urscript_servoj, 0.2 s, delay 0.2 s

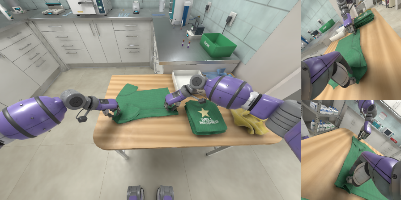R joints 82 43 -76 85 101 -58 -64, 483 -120 817, 0 0 -100, -4 100 0, 0, tips 15 37 124, 16 60 125, 6 44 73, -10 40 65. L joints 57 62 -54 108 78 -47 -26, 443 200 823, 0 0 -100, -53 85 0, 3, tips 15 -34 124, 16 -61 125, 7 -43 73, -10 -40 65. Torso joints 442. Base. Head 0 52. Camera 157 0 1319, 62 0 -78, 0 -100 0
servoj([1.4355, 0.7572, -1.3350, 1.4775, 1.7682, -1.0194, -1.1246]) # right
rq_move(254) # right
set_thumb([0.015, 0.037, 0.124]) # right
set_index([0.016, 0.060, 0.125]) # right
set_middle([0.006, 0.044, 0.073]) # right
set_ring([-0.010, 0.040, 0.065]) # right
servoj([0.9971, 1.0823, -0.9376, 1.8781, 1.3535, -0.8143, -0.4512]) # left
rq_move(246) # left
set_thumb([0.015, -0.034, 0.124]) # left
set_index([0.016, -0.061, 0.125]) # left
set_middle([0.007, -0.043, 0.073]) # left
set_ring([-0.010, -0.040, 0.065]) # left
set_torso([0.442])
set_base([0.000, 0.000, 0.0000])
set_head([-0.0017, 0.9019])

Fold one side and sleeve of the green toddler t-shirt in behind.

servoj([1.4345, 0.7565, -1.3351, 1.4751, 1.7683, -1.0189, -1.1267]) # right
rq_move(248) # right
set_thumb([0.015, 0.035, 0.124]) # right
set_index([0.016, 0.061, 0.125]) # right
servoj([0.9933, 1.0787, -0.9396, 1.8718, 1.3523, -0.8099, -0.4563]) # left
rq_move(238) # left
set_thumb([0.015, -0.031, 0.125]) # left
set_index([0.016, -0.062, 0.126]) # left
set_middle([0.007, -0.043, 0.074]) # left
set_ring([-0.010, -0.040, 0.066]) # left
